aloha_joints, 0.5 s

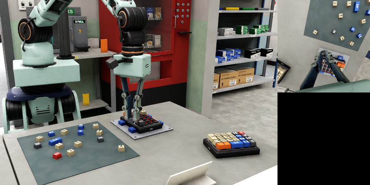R joints -34 48 -20 77 17 58 61, 584 218 76, 1 -1 -100, -77 -64 0, 15. Torso joints 371. Camera 1341 -91 385, -88 38 -28, 40 92 0
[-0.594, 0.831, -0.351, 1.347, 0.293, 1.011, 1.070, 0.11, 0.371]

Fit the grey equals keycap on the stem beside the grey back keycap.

[-0.748, 0.870, -0.455, 1.328, 0.397, 1.027, 1.641, 0.08, 0.371]
